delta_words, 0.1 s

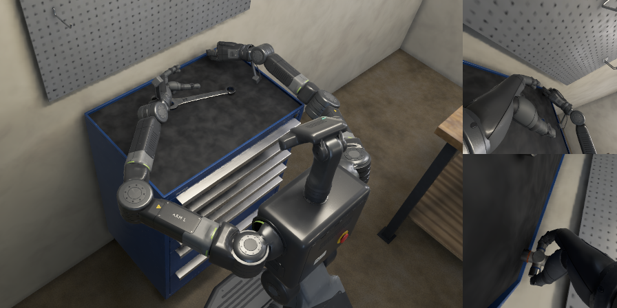R 79 1207 1500, -26 49 83, -95 0 -30, 74, tips 6 2 125, 22 90 125, 5 91 125, -10 43 56, -22 42 51. L -43 1070 1183, 79 11 60, 61 -13 -78, 96, tips 15 12 123, 24 -106 124, 7 -107 125, -10 -40 66, -22 -39 59. Base. Camera 1248, 8 78 63, 99 -10 0

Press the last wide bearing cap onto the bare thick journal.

R right 1 away 2 tipnear 1 tipright 2 close 15t510547494i500477499m501476496r500500500l501499500 L left 1 down 1 away 3 tipaway 0t500499501i500500500m500500500r500500500l500500500 B500500500
